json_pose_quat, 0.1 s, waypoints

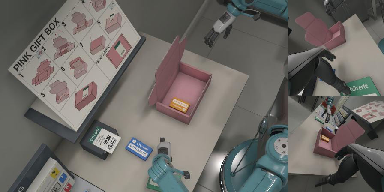R 463 -228 149, 5 8 -100, 48 87 10, 69, tips 15 5 124, 21 89 125, 4 89 125. L 429 328 80, 1 0 -100, -48 88 0, 96, tips 15 11 123, 21 -105 124, 4 -105 125. Base. Camera 218 701 1377, 28 -39 -88, -87 -49 -7
{"right": {"position": [0.463, -0.228, 0.149], "rotation": [0.016, 0.249, 0.967, 0.046], "gripper": 0.069, "thumb": [0.015, 0.005, 0.124], "index": [0.021, 0.089, 0.125], "middle": [0.004, 0.089, 0.125]}, "left": {"position": [0.429, 0.328, 0.080], "rotation": [0.004, -0.249, 0.969, 0.000], "gripper": 0.096, "thumb": [0.015, 0.011, 0.123], "index": [0.021, -0.105, 0.124], "middle": [0.004, -0.105, 0.125]}, "base": [0.000, 0.000, 0.000]}

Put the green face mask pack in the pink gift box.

{"right": {"position": [0.463, -0.228, 0.150], "rotation": [0.018, 0.248, 0.968, 0.045], "gripper": 0.070, "thumb": [0.015, 0.004, 0.124], "middle": [0.004, 0.090, 0.125]}, "left": {"position": [0.402, 0.392, 0.071], "rotation": [0.004, -0.115, 0.993, -0.002], "thumb": [0.015, 0.012, 0.123], "index": [0.021, -0.106, 0.124], "middle": [0.004, -0.106, 0.125]}, "base": [-0.001, 0.000, 0.000]}
